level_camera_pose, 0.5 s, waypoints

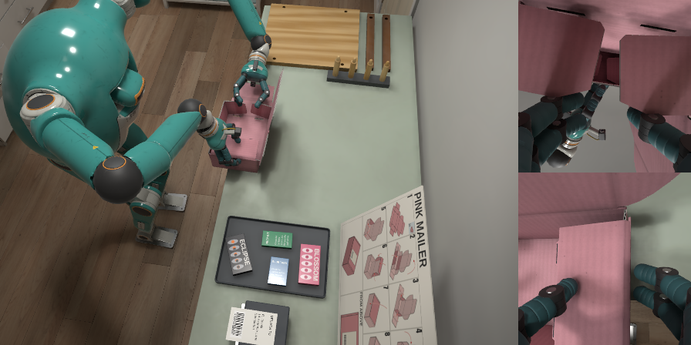R -103 1011 679, 40 91 12, -11 18 -98, 52, tips 0 -34 145, 12 35 147, -12 35 146. L -66 1011 866, -18 18 -97, 98 11 -16, 39, tips 0 30 146, 12 -27 147, -12 -25 147. Base. Camera 1095, -3 86 51, 100 3 0
R474753420540591512489518402052t500500500i500500500m500500500 L483753466482518403598511484039t500500500i500500500m500500500 B500500500

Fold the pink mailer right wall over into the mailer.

R474753420540591512489517402053t500499500 L483754466482518403598511483000t500475492i500518495m500517495
